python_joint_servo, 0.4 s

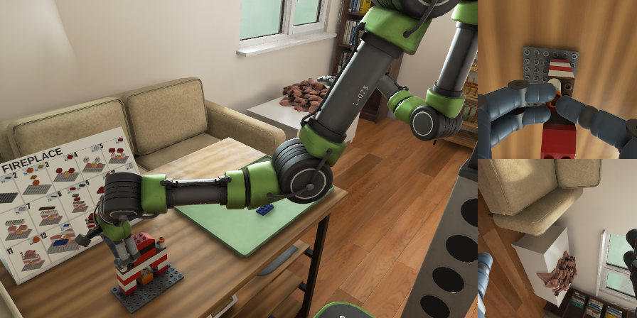R joints 25 -5 115 0 -89 -13, 538 -409 270, 83 -23 -50, 51 -4 86, 126, tips 0 -75 146, 12 74 147, -12 74 147. L joints 52 16 74 35 -66 122, 454 593 124, 1 -3 -100, 100 1 1, 2, tips 0 7 130, 12 -10 131, -12 -13 132. Torso joints 747. Base. Camera -146 858 751, 58 -64 -50, -72 -69 4
right.servo_j([0.433, -0.096, 2.013, -0.001, -1.561, -0.227])
right.gripper.move(0.126)
right.move_thumb(0.000, -0.075, 0.146)
right.move_index(0.012, 0.074, 0.147)
right.move_middle(-0.012, 0.074, 0.147)
left.servo_j([0.901, 0.276, 1.284, 0.606, -1.152, 2.127])
left.gripper.move(0.002)
left.move_thumb(0.000, 0.007, 0.130)
left.move_index(0.012, -0.010, 0.131)
left.move_middle(-0.012, -0.013, 0.132)
torso.move(0.747)
base.move(0.000, 0.000, 0.000)

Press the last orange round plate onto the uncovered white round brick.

left.servo_j([0.899, 0.271, 1.285, 0.606, -1.147, 2.123])
left.gripper.move(0.000)
left.move_thumb(0.000, 0.006, 0.129)
left.move_index(0.012, -0.008, 0.130)
left.move_middle(-0.012, -0.010, 0.130)
